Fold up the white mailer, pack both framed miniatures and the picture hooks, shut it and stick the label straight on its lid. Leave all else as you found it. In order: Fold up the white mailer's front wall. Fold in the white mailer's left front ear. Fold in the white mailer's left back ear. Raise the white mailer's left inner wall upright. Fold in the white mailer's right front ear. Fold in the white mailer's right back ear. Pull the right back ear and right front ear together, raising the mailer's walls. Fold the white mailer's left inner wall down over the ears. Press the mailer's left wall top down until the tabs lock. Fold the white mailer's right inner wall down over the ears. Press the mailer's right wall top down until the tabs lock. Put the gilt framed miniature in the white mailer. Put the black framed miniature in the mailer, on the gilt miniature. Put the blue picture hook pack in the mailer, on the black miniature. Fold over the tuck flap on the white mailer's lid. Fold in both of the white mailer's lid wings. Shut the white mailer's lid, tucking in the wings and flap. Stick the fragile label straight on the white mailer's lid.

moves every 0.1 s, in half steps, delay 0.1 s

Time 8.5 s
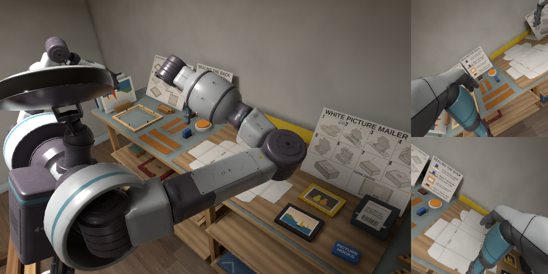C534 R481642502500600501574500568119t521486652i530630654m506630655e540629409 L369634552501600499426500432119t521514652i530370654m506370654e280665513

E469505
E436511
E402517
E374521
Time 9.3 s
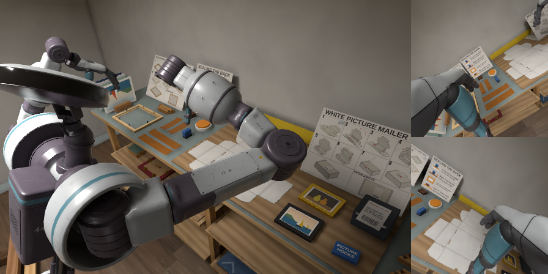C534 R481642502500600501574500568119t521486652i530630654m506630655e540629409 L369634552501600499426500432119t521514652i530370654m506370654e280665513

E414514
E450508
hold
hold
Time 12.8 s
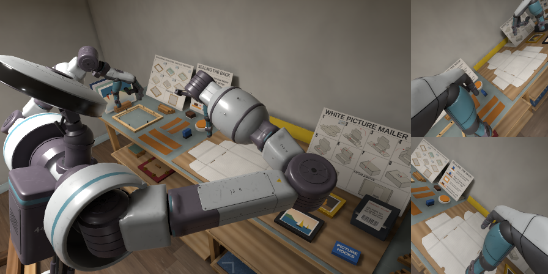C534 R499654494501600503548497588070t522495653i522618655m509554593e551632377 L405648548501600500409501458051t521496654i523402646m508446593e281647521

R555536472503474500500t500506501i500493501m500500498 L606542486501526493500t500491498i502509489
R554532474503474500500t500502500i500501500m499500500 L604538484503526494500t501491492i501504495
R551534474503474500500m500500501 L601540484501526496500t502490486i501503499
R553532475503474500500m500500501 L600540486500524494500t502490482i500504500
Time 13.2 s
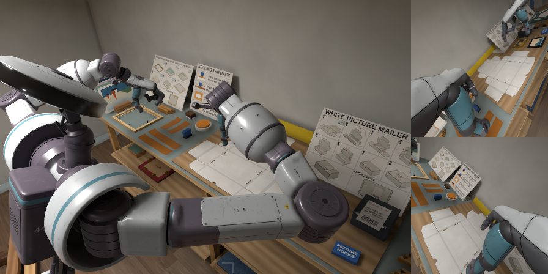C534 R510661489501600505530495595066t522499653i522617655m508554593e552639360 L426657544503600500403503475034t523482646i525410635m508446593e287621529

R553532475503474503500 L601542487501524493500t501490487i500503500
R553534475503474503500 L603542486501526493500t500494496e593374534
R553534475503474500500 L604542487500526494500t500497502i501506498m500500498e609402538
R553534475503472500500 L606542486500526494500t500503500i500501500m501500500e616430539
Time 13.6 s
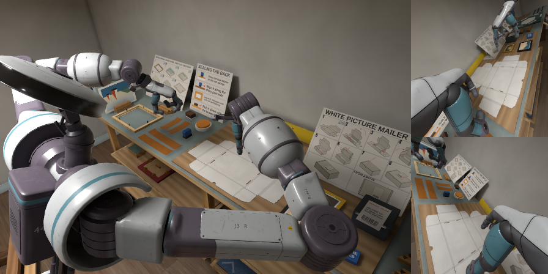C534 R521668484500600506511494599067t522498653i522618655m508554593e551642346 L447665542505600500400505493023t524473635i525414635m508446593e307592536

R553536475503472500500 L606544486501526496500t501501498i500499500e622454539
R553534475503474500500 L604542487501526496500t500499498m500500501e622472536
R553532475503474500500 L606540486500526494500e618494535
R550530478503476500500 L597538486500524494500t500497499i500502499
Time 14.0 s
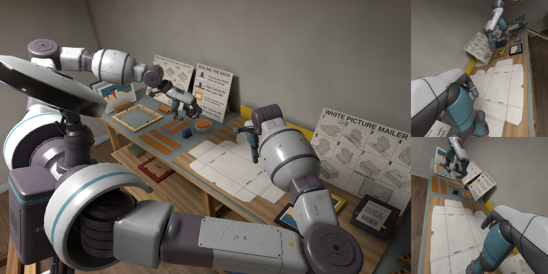C534 R532675478499600508491492599067t522498653i522618655m508554593e549645337 L469674539507600499401507512023t524473634i525414635m509446593e332585544

R532520486501484501500 L563526490501514496500t501491497i501508497m500500497
Lt500498500i500499501m500499500
Lm500500501
L494498500
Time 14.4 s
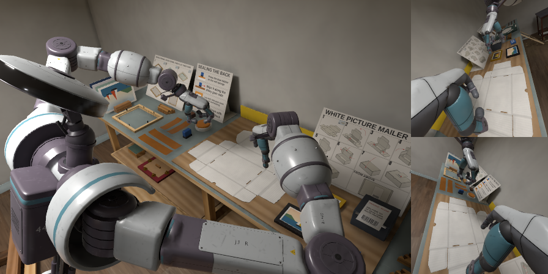C534 R537678477498600509484491598067t522498653i522618655m508554593e549646335 L477677538508600499402508518019t524469633i525415635m508445593e341586546

R497500500 Li500499500
hold
R506504500 L504502501
R503504500 L504502501
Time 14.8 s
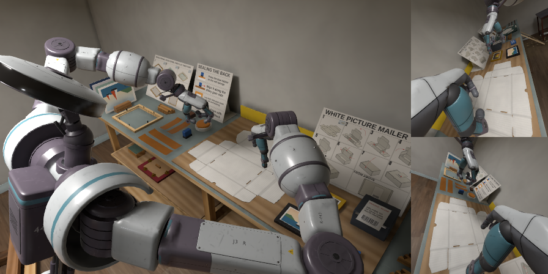C534 R537678477498600508484491598067t522498653i522618655m508554593e549646335 L477678538509600499402509518020t524470634i525414635m508446593e341586546

hold
hold
hold
hold
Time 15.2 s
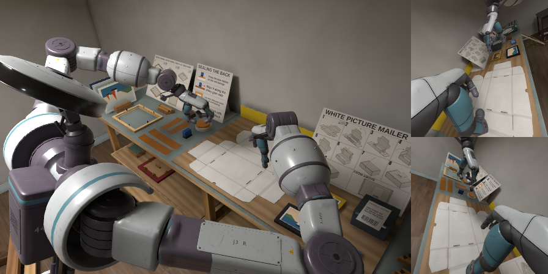C534 R537678477498600508484491598067t522498653i522618655m508554593e549647335 L477678538509600499402509518020t524470634i525414635m508446593e342586546

Le496516504
Le489534509
Le488542510
Le488546510
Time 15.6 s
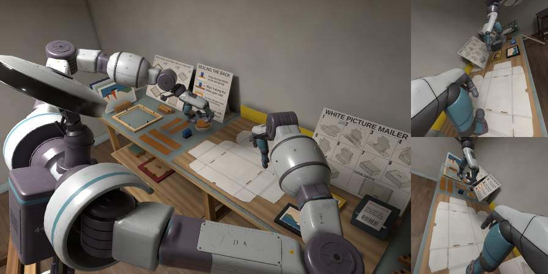C534 R537678477498600508484491598067t522498653i522618655m508554593e549647335 L478678538509600499402509518020t524470634i525414635m508446593e340592548

Le488550510
Le489546509
Le488544508
Re500494500 Le490546507
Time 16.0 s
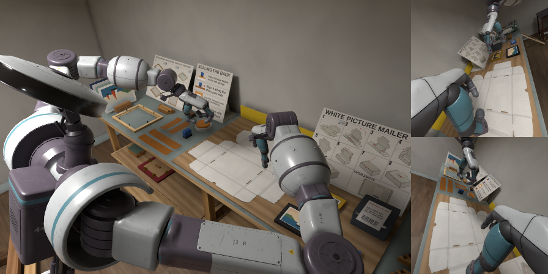C534 R537678477498600508484491598067t522498653i522618655m508554593e549647335 L478678538509600499402509518020t524470634i525414635m508446593e337601550

Re500492500 Le492548506
R501496501 Le493540505
Le493542505
Le496546504
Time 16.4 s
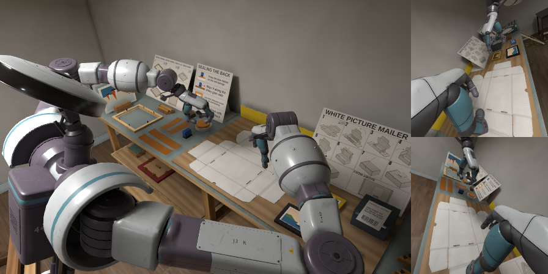C534 R537678477498600508484491598067t522498653i522618655m508554593e549646335 L478678538509600499402509518020t524470634i525414635m508446593e336610551

Le494542503
Le497542503
Le499538501
Le496542502
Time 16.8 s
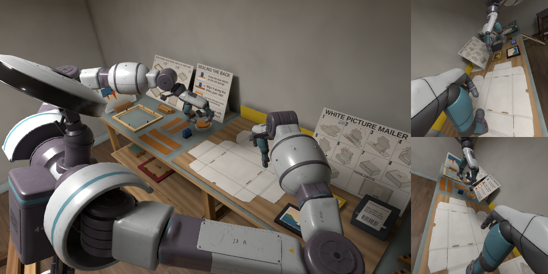C534 R537678477498600508484491598067t522498653i522618655m508554593e549646335 L477678538508600499402508518020t524470634i525414635m508446593e335619551

Le497532500
hold
hold
L500500500
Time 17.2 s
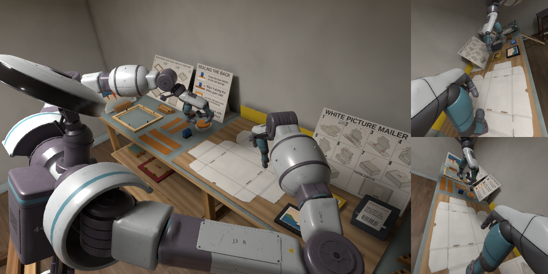C534 R537678477498600508484491598067t522498653i522618655m508554593e549646335 L478678538509600499402509518020t524470634i525414635m508446593e335623551

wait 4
L499500501
L497498503
L496496504
L495496506503500500500
L492496506
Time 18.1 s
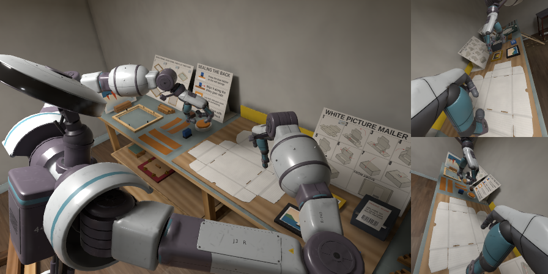C534 R537678477498600508484491598067t522498653i522618655m508554593e549646335 L477677538509600499402509518020t524470634i525414635m508446593e334623551

L490494507503500500500
L489494509504500501500e489484498
L489492509504498501500e491480498
L488490510504498501500e491484498
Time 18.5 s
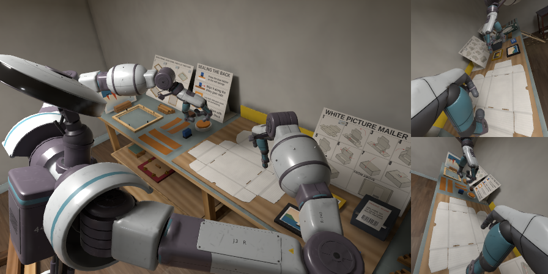C534 R537678477498600508484491598067t522498653i522618655m508554593e549646335 L475676540508600502402508518020t524470634i525414635m508446593e332621551

L486490512506500500500e487488496
L485490513506500500500e483486495
L484488515506498500500e481482494
L481490515504498501500e481482494
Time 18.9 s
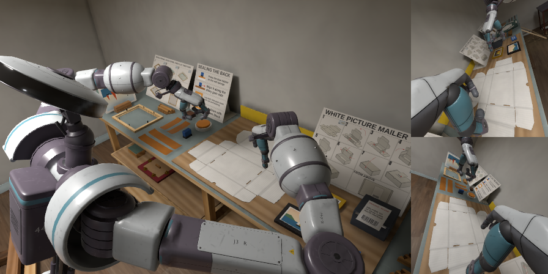C534 R537678477498600509484491598067t522498653i522618655m508554593e549646335 L472674543509599506402507518020t524470634i525414635m508446593e329618550

L479490516506498500500e477484492
L479488516506498500500e477486492
L477486517506498500500e476484491
L475488518506498500500e478484491
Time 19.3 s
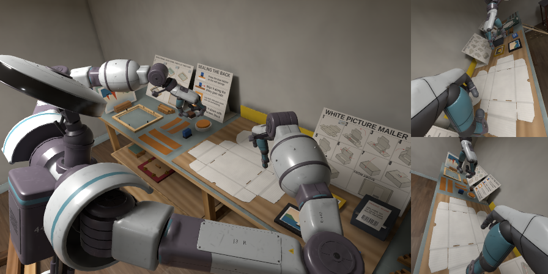C534 R537678477498600508484491598067t522498653i522618655m508554593e549646335 L468672546509599510402507516020t524470634i525414635m508446593e324615548

L475484518506498500500e474482490
L472488518506498500500e474486490
L472484518507498498500e473484488
L471488517507498501500e471488490
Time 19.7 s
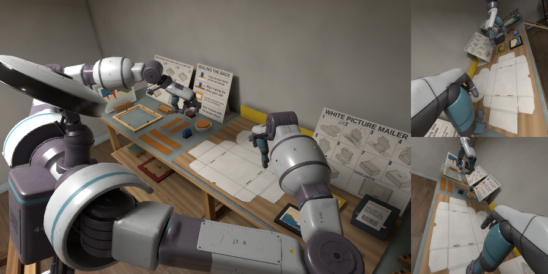C534 R537678477498600509484491598067t522498653i522618655m508554593e549646335 L462669551509599514401507515020t524470634i525414635m508446593e318611546

L470482518506496500500e471488487
Re500502500 L468486517506496500500e470490486
L470488515507498498500e468492484
L468490514506498500500e468496484
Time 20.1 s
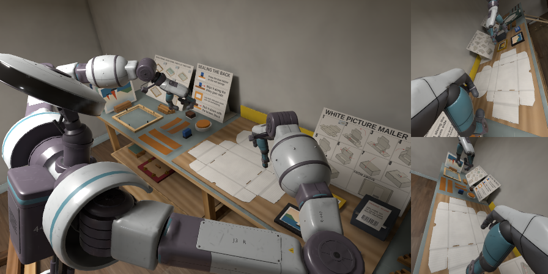C534 R537678477498600509484491598067t522498653i522618655m508554593e549646335 L456666554509598519401507513020t524470634i525414635m508446593e312609543

L470482515506496497500e465492482
L468488514504496498500e467496483
L469490513504498498500e468502484
L469490510503498497500e465502482
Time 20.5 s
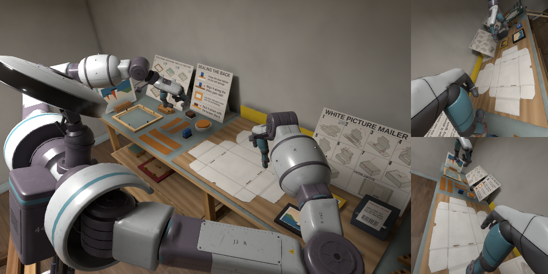C534 R537678477498600509484491598067t522498653i522618655m508554593e549646335 L449663557511597523401508512020t524470634i525414635m508446593e305609539

L469492510504498496500e464504480
L472492507504498496500e470512483
L473492505504498496500e472512483
L475494504503498497500e470510483
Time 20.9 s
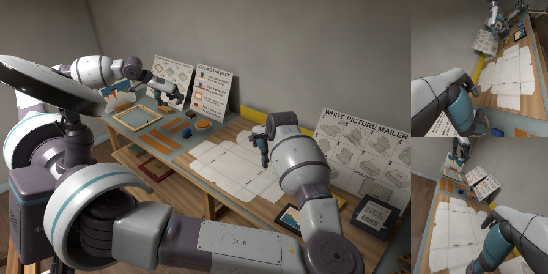C534 R537678477498600509484491598067t522498653i522618655m508554593e549646335 L443661559514596525401511510020t524470634i525414635m508446593e297611535

L476494502503498494500e472518483
L479496499e475520485
L481500497501500496500e474522484
L486496495501500493500e478524485
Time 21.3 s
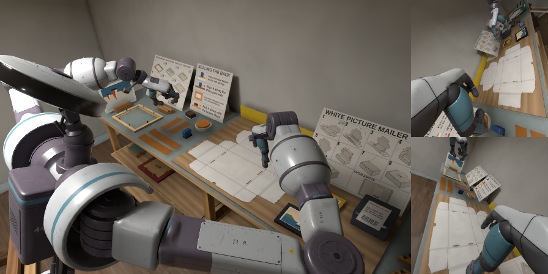C534 R537678477498600508484491598067t522498653i522618655m508554593e549646335 L438660560517595527402514510020t524470634i525414635m508446593e292615532

L488498495501500493500e480528484
L488502495500500494500e483530489
L491504492500500494500e484532491
L494504492498500493500
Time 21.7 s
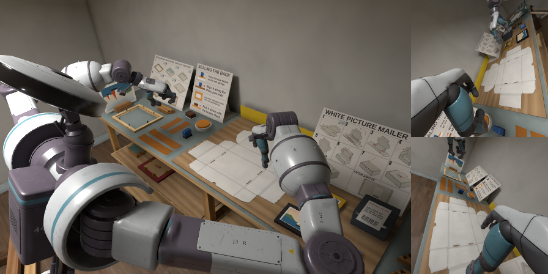C534 R537678477498600508484491598067t522498653i522618655m508554593e549646335 L436660558521594528402519510020t524470634i525414635m508446593e288621529

L495508493497500494500
L496512496496498496500e493528493
Re500504500 L498516496493496496500e496540496
L500520497493496496500e500544497
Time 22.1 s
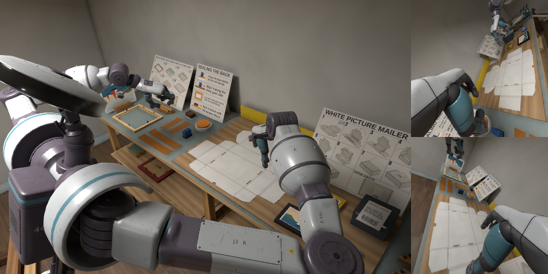C534 R537678477498600508484491598067t522498653i522618655m508554593e549647335 L435662557525593526403523508020t524470634i525414635m508446593e286627528

L504522496490496496500e501546499
L507538493487494499500e506554503
L510536493487494499500e510554504
L512534492487496499500e512544505
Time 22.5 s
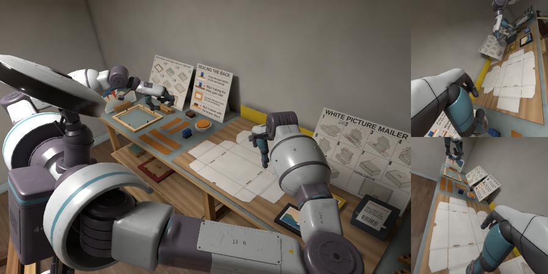C534 R537678477498600509484491598067t522498653i522618655m508554593e549646335 L436666556525594521403525504020t524470634i525414635m508446593e287636528

L515526492490496499500e512536505
L515524489492498500500
L518522487492498500500e517532508
L521520486492498500500e519528509
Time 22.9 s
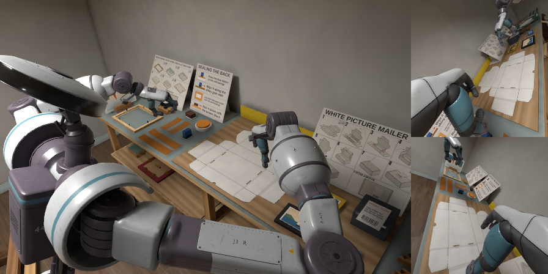C534 R537678477498600508484491598067t522498653i522618655m508554593e549646335 L439672554525596514403525500020t524470634i525414635m508446593e290643529

L523520486492498500500e520526510
L525518485492500500500e522522512
L526518483493502499500e523526510
L528516482494502500500e525522512
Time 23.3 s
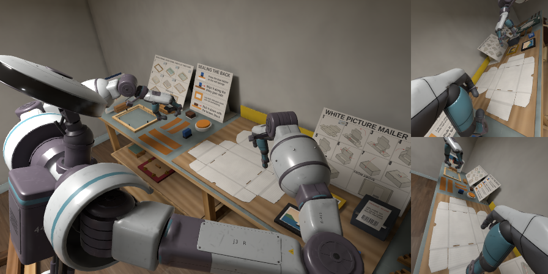C534 R537678477498600508484491598067t522498653i522618655m508554593e549646335 L444676550525597508403525498020t524470634i525414635m508446593e295648532

L529516480494500500500e529520513
L529512480494502500500e526516513
L529512478494502503500e528514514
L530510479496502502500e530510514
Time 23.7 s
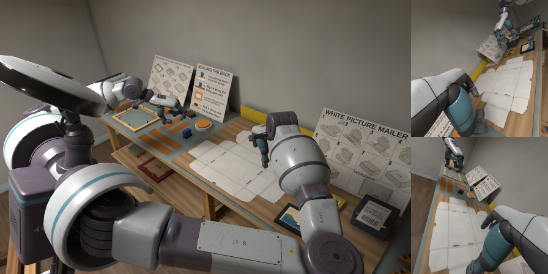C534 R537678477498600508484491598067t522498653i522618655m508554593e549646335 L450679546524597504403524498020t524470634i525414635m508446593e301652535

L530510479496502502500e530510514
L527510479496504502500e530508514
L527508479497504503500e532506516
L527506479497502503500e527504514
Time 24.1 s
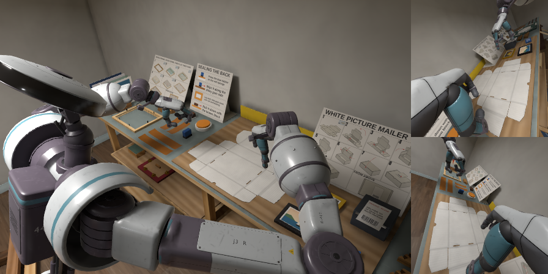C534 R537678477498600508484491598067t522498653i522618655m508554593e549646335 L456681541522597501403522499020t524470634i525414635m508446593e307654538

L527506479497502503500e529504513
L526506481e527502512
L523506481499504501500e525500512
L523506481499504501500e526498513
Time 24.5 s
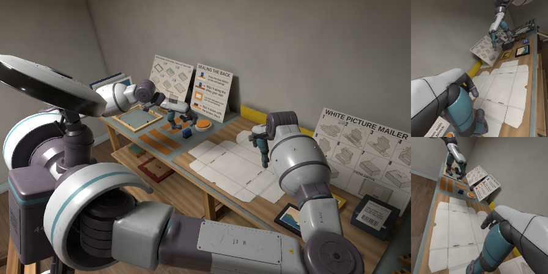C534 R537678477498600508484491598067t522498653i522618655m508554593e549646335 L461682537520598499402520501020t524470634i525414635m508446593e314654541

L521504484500504503500e525498512
L521502484500502503500e525496512
L519502485500502503500e523496510
L518502484500502503500e523496510
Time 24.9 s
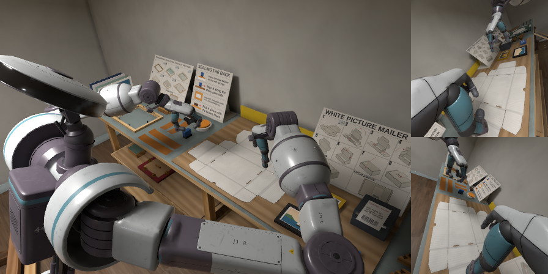C534 R537678477498600508484491598067t522498653i522618655m508554593e549646335 L466683533518598499402518503020t524470634i525414635m508446593e319654543

L516500485500502503500e522494509
L515502487500502503500e519494509
L515502489e517494508
L512504490500502503500e516496506
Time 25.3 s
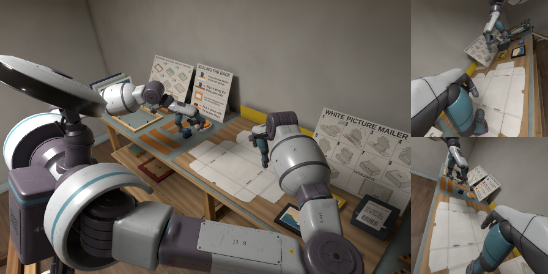C534 R537678477498600508484491598067t522498653i522618655m508554593e549646335 L469684530516599499401516504020t524470634i525414635m508446593e323653545

L511500491e514496505
L508500491501502501500e512494505
L507502493e510498504
L507500493501502501500e510496504
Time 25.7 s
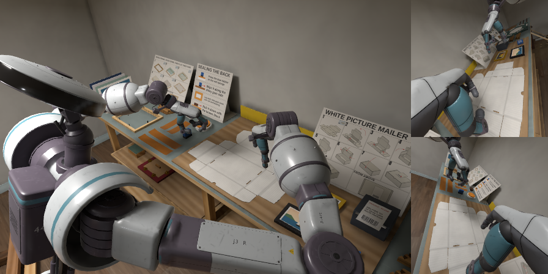C534 R537678477498600508484491598067t522498653i522618655m508554593e549646335 L471684528515599499401515506020t524470634i525414635m508446593e326652546

L507498495e510494504
L506500497e506498503
L503502497e504502501
L503500497e504498501
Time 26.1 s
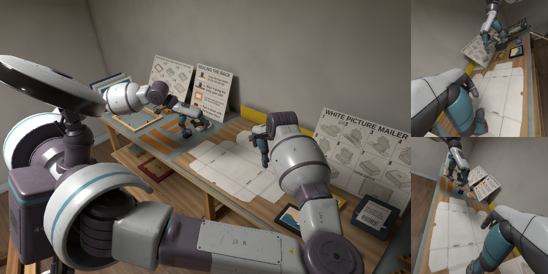C534 R537678477498600508484491598067t522498653i522618655m508554593e549646335 L472684527514599499401514506020t524470634i525414635m508446593e327651547

hold
hold
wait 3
L497498500
hold
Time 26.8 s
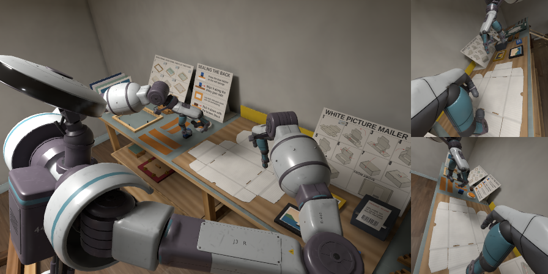C534 R537678477498600508484491598067t522498653i522618655m508554593e549646335 L473684527514599499401514506020t524470634i525414635m508446593e327651547

hold
hold
R491530533500488500500 L507528474500496500500
R483560569499474499500 L516554450500490497500
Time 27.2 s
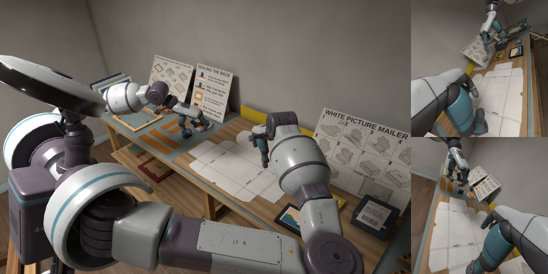C534 R537678477498600509483491598068t522498653i522618655m508554593e549647337 L472684527515599499401515506020t524470634i525414635m508446593e328652547

R480578587499468499500 L521572438500488497500
R481572589499470499500e498536596 L522570441500488497500
R479572584499470499500e494532598 L520568437501488496500
R478570580500470500500e489536601 L519566436501488496500
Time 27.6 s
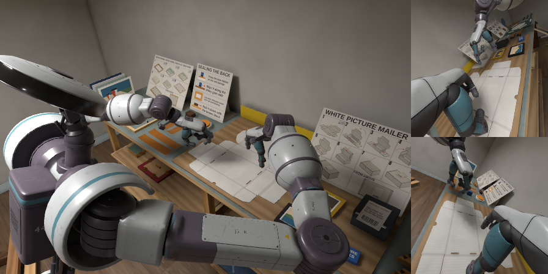C534 R532694495497600506462493592068t522498653i522618655m508554593e549656358 L477698514516599500401516498020t524470634i525414635m508446593e333662545

R478572580501470499500e482538603 L520566434501488496500
R479574582500470497500e476536603 L521566435500488494500
R482572581499470499500e470532603 L520566437500488494500
R482572573500474500500e470532595 L517564443501488496500
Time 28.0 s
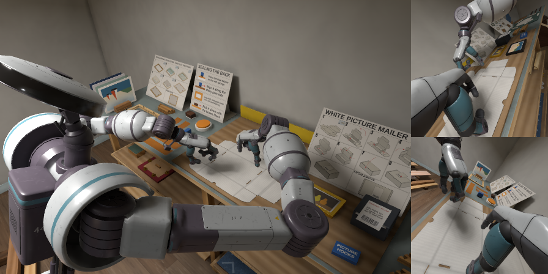C534 R528709512496600505442494581068t522498653i522618655m508554593e544663380 L481712500519598502402519489020t524470634i525414635m508446593e340676541

R487566550501482499500 L511540464
R492560523 L504514484
R499552507500498497500
R499550499 L500500497500500500500
